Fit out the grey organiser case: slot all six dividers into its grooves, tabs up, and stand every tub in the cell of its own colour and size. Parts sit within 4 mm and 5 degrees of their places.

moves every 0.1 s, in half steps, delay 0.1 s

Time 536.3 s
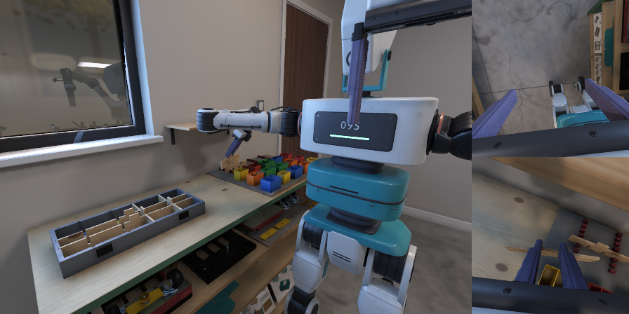C516 R487574532449582526545499589031e474519453 L559510325500600500428500569128e632460331

R433498411498474500500
R435498411498474500500
R435498411498476500500
R437500409500476500500
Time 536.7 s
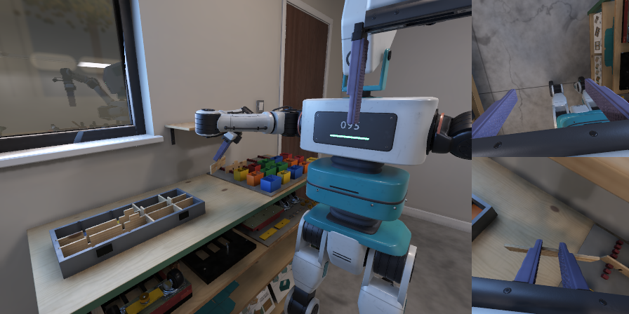C516 R472574512445582516527500596031e479520430 L559510325500600500428500569128e632460331

R437500409500476500500
R439498409500476502500
R439498407498476502500
R439500407498476500500
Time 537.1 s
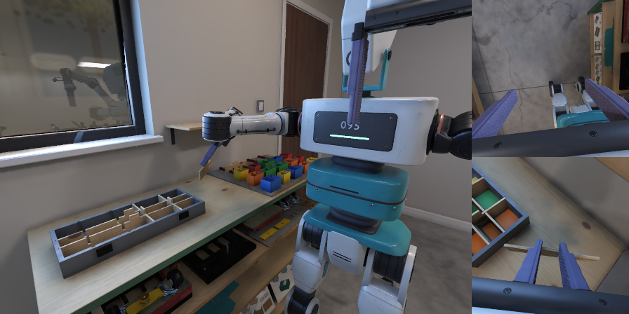C516 R456574489443582504507500600031e490521412 L559510325500600500428500569128e632460331

R439500407500476500500
R439500407500474500500e545498452
R439500409500474500500e538494466
R437500411500474502500e531512471
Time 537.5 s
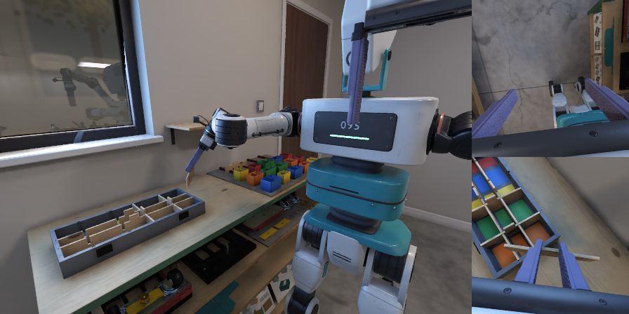C516 R444574471444583495490500600031e500521401 L559511325500600500428500569128e632460331

R437500409498474502500e524518480
R437502409498472500500
R437502411500470500500
R435502413500470502500
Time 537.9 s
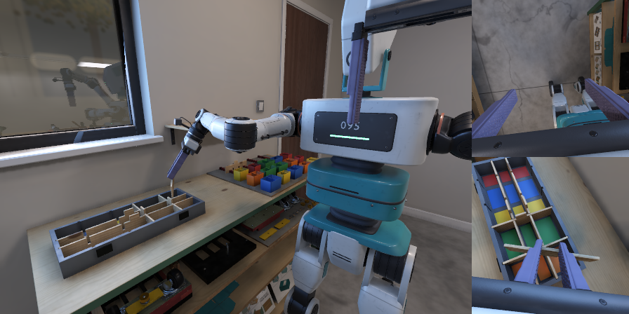C516 R430574451446583483470500595031e504524398 L559510325500600500428500569128e632460331

R435502415500470502500
R435502415500470502500e487496511
R433502415498470502500e480494516
R432502416498470502500e474496521
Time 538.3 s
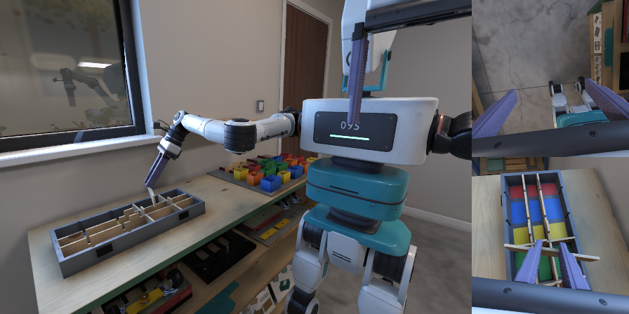C516 R414575429453582469446501584031e501524400 L559511325500600500428500569128e632460331

R436504423500470502500
R446510438498474500500
R460516456496482498500
R476524475494490497500
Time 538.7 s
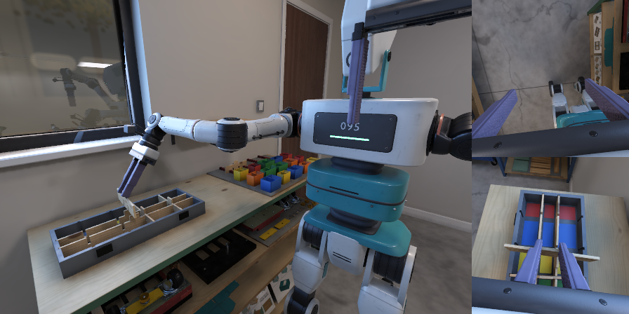C516 R402578415461583460430502572031e495525406 L559510325500600500428500569128e632460331

R489528491492496497500
R496520500
hold
R500500502
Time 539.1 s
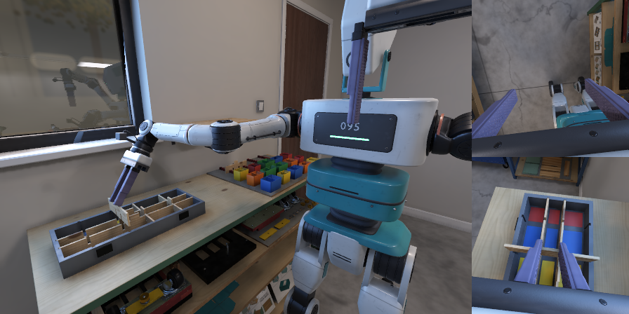C516 R401582413463582456429506570031e493527408 L559510325500600500428500569128e632460331

hold
R500498502500500498500
hold
R498502500
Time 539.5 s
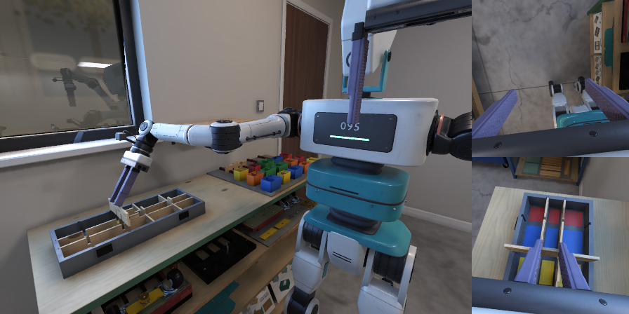C516 R401581414463582456429506570031e492526409 L559510325500600500428500569128e632460331

R498506500
R498508500500500502500
R498510500
R500510500
